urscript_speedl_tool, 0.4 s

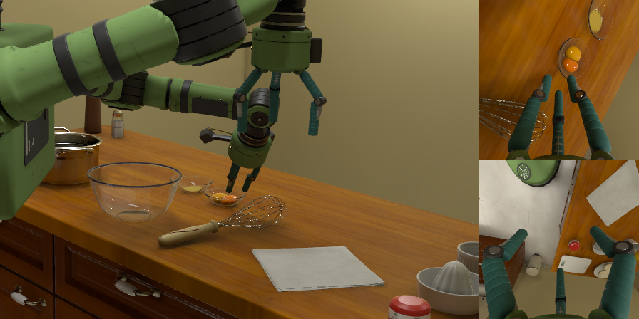R 64 225 1110, 0 100 0, -3 0 100, 102. L 16 460 1655, -19 84 51, -29 -55 78, 30. Camera 1433, 1 24 97, 100 -5 0

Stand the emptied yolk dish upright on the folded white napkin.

speedl(in_tool([0.000, 0.000, 0.000, 0.00, 0.00, 0.00]), a=5) # right
rq_move(0) # right
speedl(in_tool([-0.007, 0.000, 0.054, 0.00, 0.00, 0.00]), a=5) # left
rq_move(180) # left
